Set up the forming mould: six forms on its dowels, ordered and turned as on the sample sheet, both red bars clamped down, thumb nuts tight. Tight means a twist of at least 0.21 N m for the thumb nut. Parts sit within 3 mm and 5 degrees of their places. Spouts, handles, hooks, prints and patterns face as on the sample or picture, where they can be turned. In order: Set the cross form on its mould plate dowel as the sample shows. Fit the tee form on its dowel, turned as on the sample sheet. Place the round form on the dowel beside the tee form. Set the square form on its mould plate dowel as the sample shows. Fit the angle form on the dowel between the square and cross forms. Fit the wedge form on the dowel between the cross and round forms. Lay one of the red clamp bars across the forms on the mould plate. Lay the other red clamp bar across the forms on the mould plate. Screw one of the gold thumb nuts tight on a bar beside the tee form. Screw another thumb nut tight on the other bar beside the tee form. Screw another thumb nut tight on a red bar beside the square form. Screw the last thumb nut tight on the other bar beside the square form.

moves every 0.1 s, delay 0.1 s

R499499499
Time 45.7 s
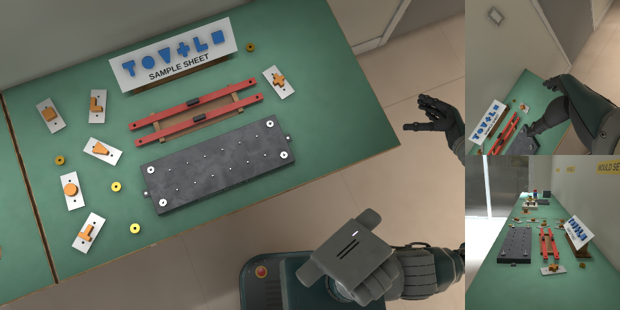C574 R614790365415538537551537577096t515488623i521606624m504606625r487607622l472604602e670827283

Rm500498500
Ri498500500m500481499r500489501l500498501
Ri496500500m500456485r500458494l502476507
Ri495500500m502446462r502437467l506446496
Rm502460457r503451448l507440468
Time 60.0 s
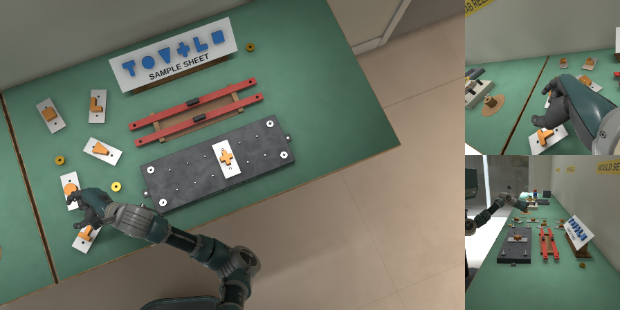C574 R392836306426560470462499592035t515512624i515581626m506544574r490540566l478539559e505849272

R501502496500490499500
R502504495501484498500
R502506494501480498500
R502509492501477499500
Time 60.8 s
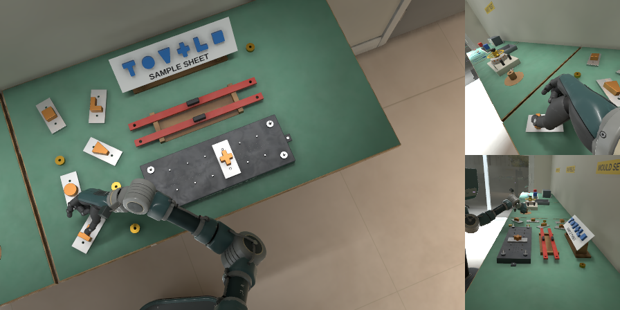C574 R395843301452563440422500562035t515512624i515581626m506544574r490540566l478539559e508840281

R502522494501483500500
R500522495500490500500
R500519497500495499500
R499512498
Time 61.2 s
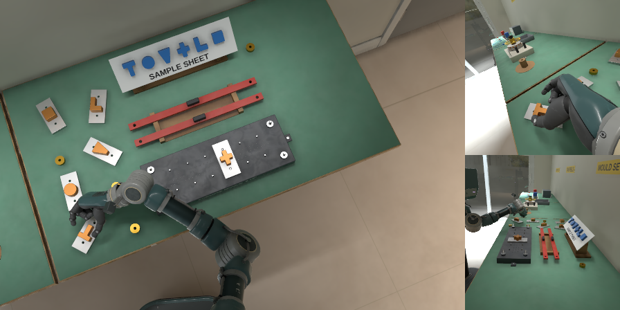C574 R396852299465564431411500545035t515512624i515581626m506544574r490540566l478539559e504840282

R499504499
hold
hold
hold
R499504499t500503500i500497500
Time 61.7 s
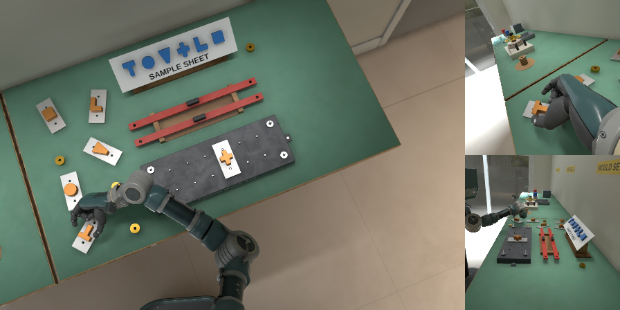C574 R396854299466564431410500544035t515512624i515581626m506544574r490540566l478539559e504841281

R499509499t500505500i500495500
R499513499t500505500i500495500
R499514499t500504500i500494500
R499513499t500504500i500494500
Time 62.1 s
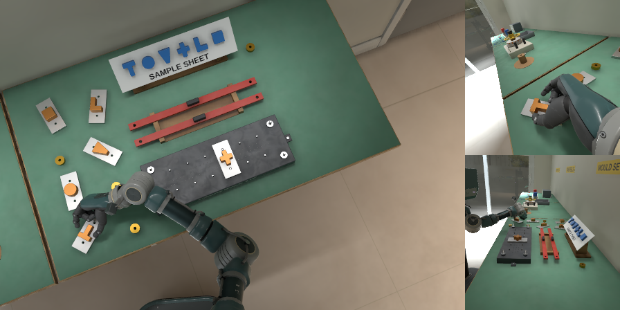C574 R396858299466564431410500544027t515517624i515575626m506544574r490540566l478539559e504842280

R499510499t500504500i500494500
R499505499t500504500i500494500
R499502499t500504500i500494500
Rt500504500i500493500
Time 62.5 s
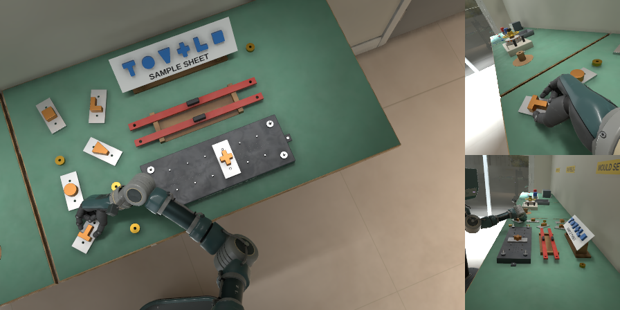C574 R396861299466564431410500544020t515521624i515569626m506544574r490540566l478539559e503843279

Rt500505500i501493500
Rt500505500i501493500
Rt500505500i501493500
Rt499505500i500493500
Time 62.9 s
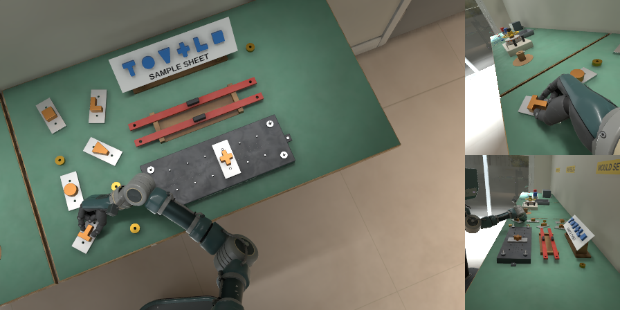C574 R396861299466564431410500544009t515528625i516560626m506544574r490540566l478539559e503843279

Rt500505500i500498500
Rt500505500i500500499
Rt500503499i501493498
Rt501508497i502487496m500500498r500500498l501500499
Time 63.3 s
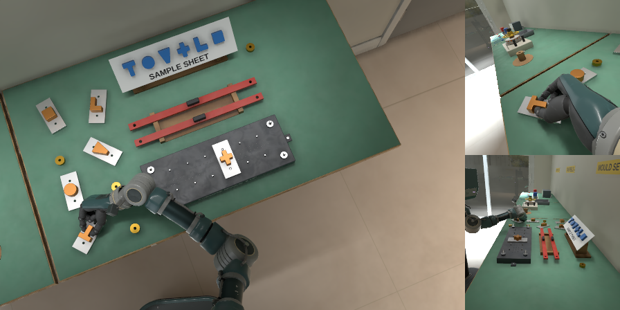C574 R396861299466564431410500544004t515531625i516558626m506544574r490540566l478539559e503843279

Rt501513495i503481493m500500497r500500497l501500497
Rt501516495m500500497r500500497
Ri503484494m500500497r500500497l501500497
Rm500500497r500500497
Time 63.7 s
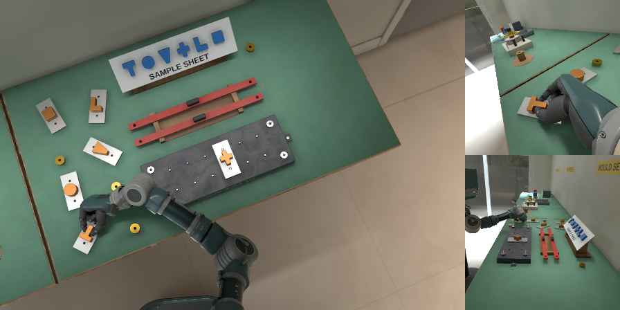C574 R396861299466564431410500544003t515531624i516554625m506544571r490540563l479539557e503843279

Rt502516495m500500497r500500497l501501498
R500498499500501500500m500500497r500500497l500500498
R501488500500502500500
R505476503500506500500m500500497r500501497l500500498
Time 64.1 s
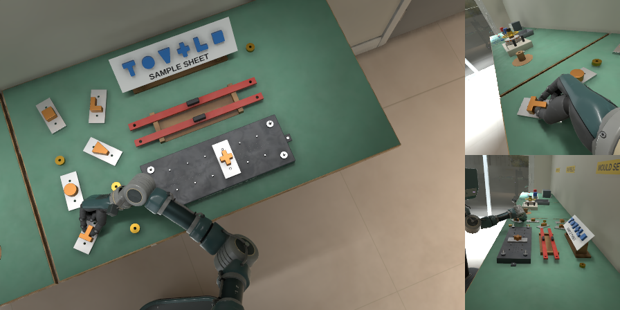C574 R396861299466564431411501545003t514531624i517555626m506544567r490540560l479540554e504843279

R513470509501514500500
R521471514500522500500t504516495m500500497
R526476517500527500500m500501498r500501499l500501499
R527481517500529500500
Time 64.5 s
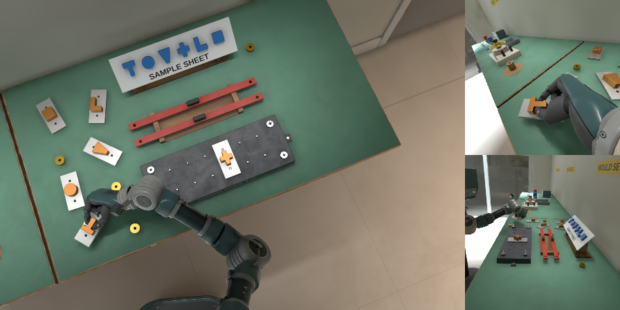C574 R403849305448564444426500568003t514532624i517555626m506544564r490541557l479540552e516842277

R527485516500530500500
R527487515500530501500r499501499l500501499
R527489514500529501500
R526491514500529500500
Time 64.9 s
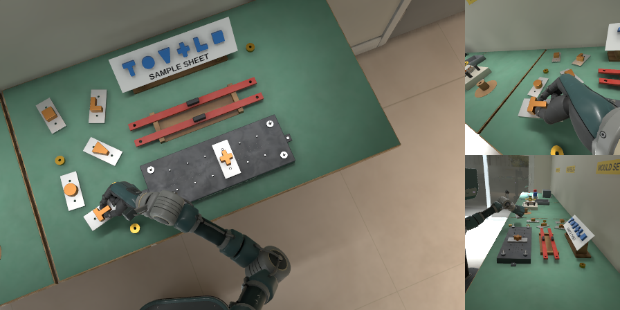C574 R413844312431564466456500590003t514532624i517555626m506545563r490542556l478541551e525843271

R526492513499529500500
R526494513499530500500
R526495512500530500500
R525495512500530500500
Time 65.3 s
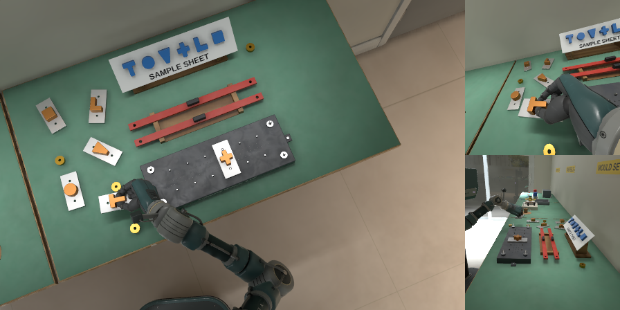C574 R425840320423564501501500600003t514532624i517555626m506545563r490542556l478542551e526850260

R525496511500529500500t505516495m500500499r500501500
R525498510500529499500
R526499509499530499500
R525500508499530500500
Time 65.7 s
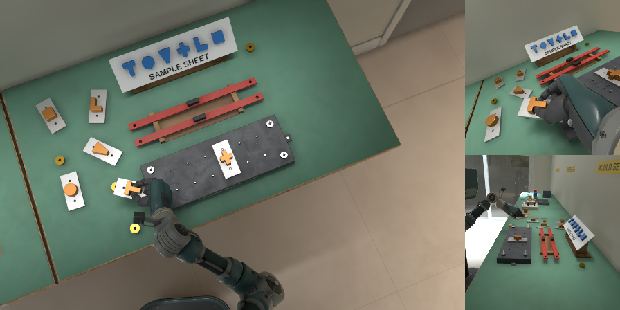C574 R436839326430564531541500591003t515531624i517555626m506545562r490543556l478542551e519856254

R524502508499530500500e476510493
R524504508500530500500e476508496
R524506508500530499500e475507498
R523509507499529499500e475506498
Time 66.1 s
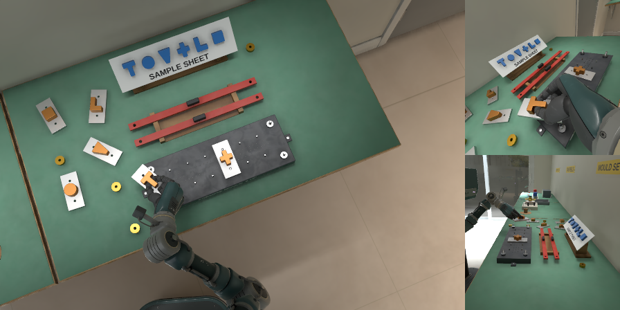C574 R448840331449563558575500566003t516531624i517555626m506545562r490543556l478542551e510860251

R520512506499526499500e479504497
R516516504499522500500e484503496
R510520502499515500500
R505520501500508500500
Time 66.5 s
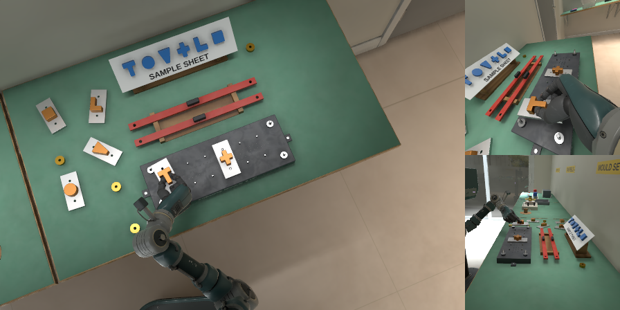C574 R456845333467564570591501542003t516531624i517555626m506545562r490543556l478542551e504861250

R502513500
R500505499
hold
hold
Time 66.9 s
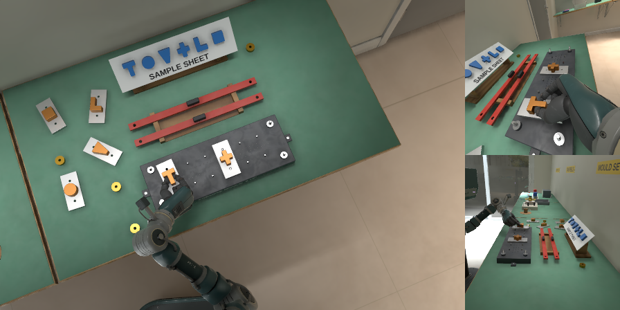C574 R457849334470564571592500538003t516531624i517555626m506545562r490543556l478542551e503862247

hold
R500500499500502500500
R500501499501504500500
R501502499502505500500
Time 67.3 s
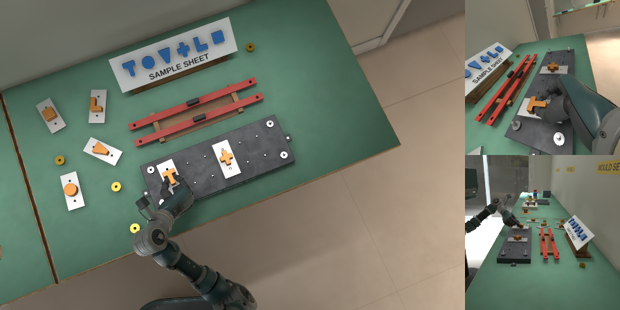C574 R457850334472564572593500536003t516531624i517555626m506545562r490543556l478542551e503862247

R501503499502504500500
R500504499501503500500
R499504499
R499504499
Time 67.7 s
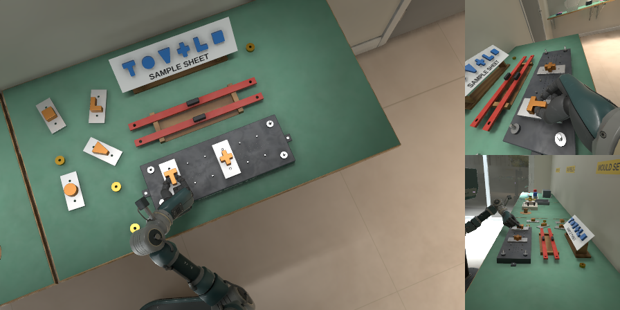C574 R458851334475563574595500532003t516532624i517555626m506545562r490543556l478542551e502863246

R499505499
R499506499
R499505499
R499505500
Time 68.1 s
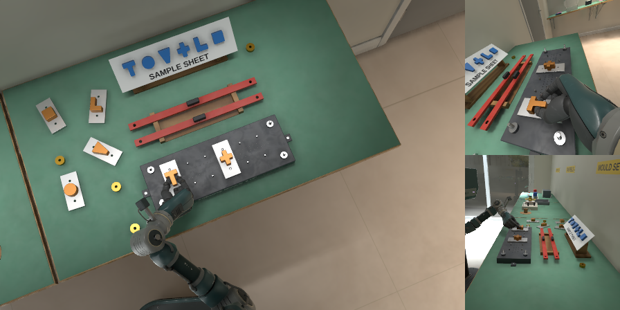C574 R458853334475563574595500532003t516532624i517555626m506545562r490543556l478542551e502863245

R499505500
R499499499
hold
R499499500
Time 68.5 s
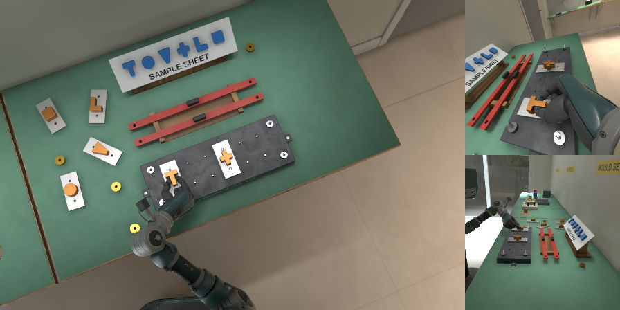C574 R458853334475563574595500532003t516532624i517555626m506545562r490543556l478542551e502863245

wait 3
R499499500t503512497i501487495
Rt501504499i500496499
R499498500t500499500i500501500
R499496500i501501500
R494488499500498500500t501499500i501502500
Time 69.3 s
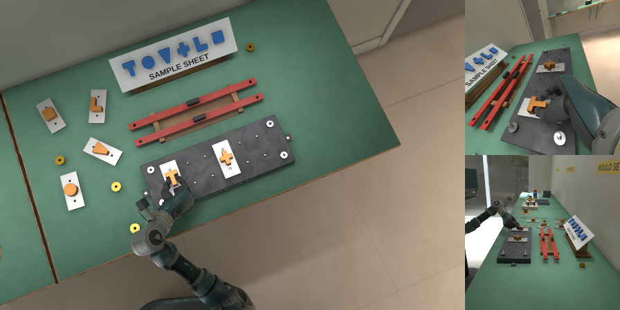C574 R458853334475563574595500532006t515530624i517557626m506545562r490543556l478542551e502863245

R487480498500495500500t501498500i500502500
R470479496501488500500t501494500i499506499m500500502r500499501l500499501e492497512
R454482496501481500500t500489500i499514499r500498504e492496512
R443487496501476501500t499486500i498517499m500500505l500499504e491496512
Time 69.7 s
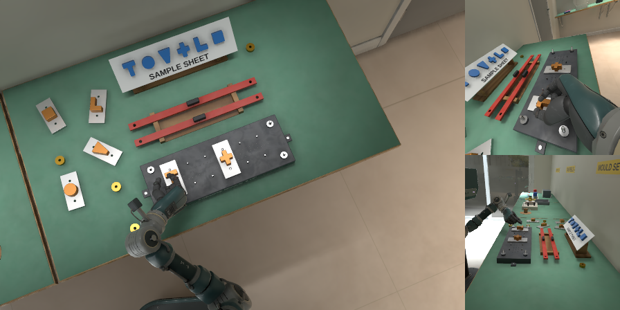C574 R449846333467562571590500543012t516526624i517561626m506545563r490542557l478541551e499862248

R439491496502475501500t499483500i499518500m500499508r500499507e490496511
R438496495502474501500t499489500i499512500m500498508l501499506e491496511
R437498496501474501500t500495500m500500505r500500504l501499504e491495513
R437501496501474501500t500501500m500500503r500500502l500500502e491494514
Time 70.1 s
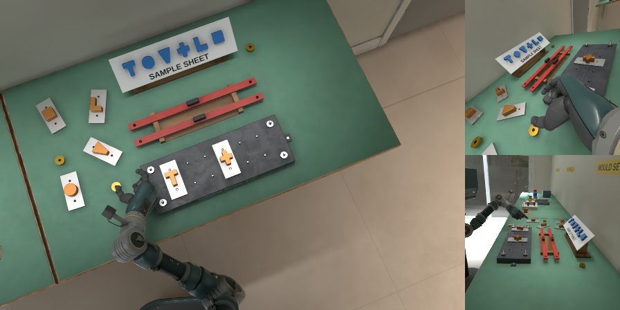C574 R424843331443560556570500571038t515509624i515581625m506543572r490540564l478540557e495860253

R437504496501474501500l500500502e490493515
R437507496501474502500r500500501e490492516
R440509497500475502500e490491518
R447512498500478502500e491491516
